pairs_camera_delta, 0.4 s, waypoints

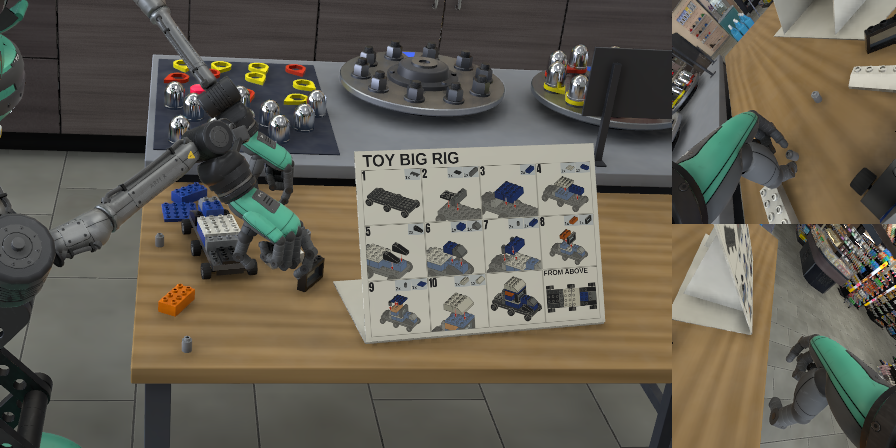R -92 69 1652, -8 89 46, 97 17 -17, 39, tips 15 10 115, 15 84 116, 6 43 74, -10 41 66, -21 39 59. L -125 -42 2112, -9 88 46, -100 -8 -3, 13, tips 15 -27 124, 15 -67 126, 6 -44 74, -10 -40 66, -21 -39 59. Base. Camera 969, 8 -89 -46

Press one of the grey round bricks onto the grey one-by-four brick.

R: position x=+0 y=+0 z=+0 grip=+1 thumb thumb_x=+0 thumb_y=+0 thumb_z=+0 index index_x=+1 index_y=+0 index_z=+1 middle middle_x=+0 middle_y=+0 middle_z=+0 ring ring_x=+0 ring_y=+0 ring_z=-1 little little_x=-1 little_y=+0 little_z=-1 | L: position x=+0 y=+7 z=+4 rotation rx=+0.0 ry=+0.1 rz=-0.1 grip=+1 thumb thumb_x=+0 thumb_y=+0 thumb_z=+0 index index_x=+0 index_y=+0 index_z=+0 middle middle_x=+0 middle_y=+0 middle_z=+0 ring ring_x=+0 ring_y=+0 ring_z=+0 little little_x=+0 little_y=+0 little_z=+0 | base forward=+0 left=+0 turn_left=+0.0
